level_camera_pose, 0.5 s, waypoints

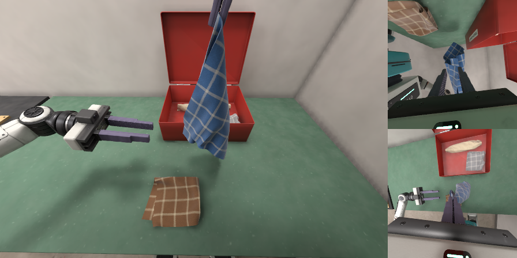R 40 32 285, -22 97 8, 95 23 -23, 2. L -130 275 257, 99 15 0, 0 0 100, 36. Base. Head 0 46. Camera 1280, 0 72 70, 100 0 0
R510508321478597508595523477002 L467569314599515500500500600036 B500500500 E500500

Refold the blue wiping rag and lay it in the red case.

R511508320479598506598521501000 L470567311599514501499500600036 E500501
